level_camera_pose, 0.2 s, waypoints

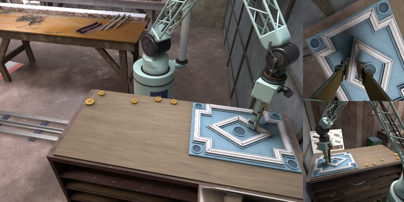R 481 727 733, 0 100 0, -71 0 -70, 24. Base. Camera 786, 1 64 77, 100 -1 0
R620682433500600500429500430024 B500500500

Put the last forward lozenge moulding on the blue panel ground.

R620683433500600500429500430015
